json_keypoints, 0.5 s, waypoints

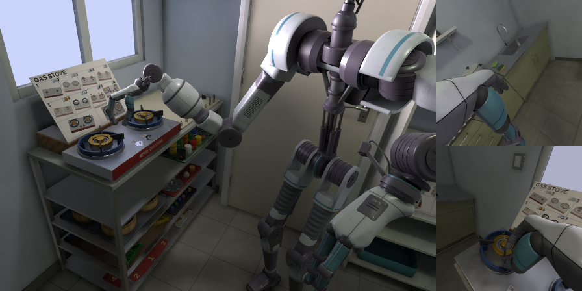R 610 -572 186, 27 27 -93, 81 -58 7, 19, tips 22 38 153, 30 78 155, 6 78 155. L 520 422 292, 0 0 -100, -100 0 0, 119, tips 22 14 152, 30 -130 154, 6 -130 154. Base. Camera 956 574 755, -53 -68 -50, -81 58 7
{"right": {"points": [577.5, -604.3, 297.5, 593.6, -560.8, 185.1, 625.5, -583.7, 187.6], "thumb": [21.5, 38.0, 153.5], "index": [29.8, 77.7, 155.0], "middle": [6.1, 77.9, 154.8]}, "left": {"points": [519.8, 421.9, 412.0, 450.1, 421.7, 292.0, 589.1, 421.9, 291.9], "thumb": [21.6, 13.6, 151.9], "index": [29.9, -129.6, 153.6], "middle": [5.8, -130.1, 154.5]}, "base": [0.0, 0.0, 0.000]}

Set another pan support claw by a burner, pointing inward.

{"right": {"points": [422.5, -648.0, 286.4, 460.1, -621.1, 173.9, 473.2, -658.1, 176.3], "thumb": [21.6, 37.8, 153.5], "index": [29.8, 77.1, 155.0], "middle": [6.1, 77.2, 154.9]}, "left": {"points": [519.8, 422.1, 412.2, 450.2, 422.1, 292.2, 589.2, 422.2, 292.1]}}
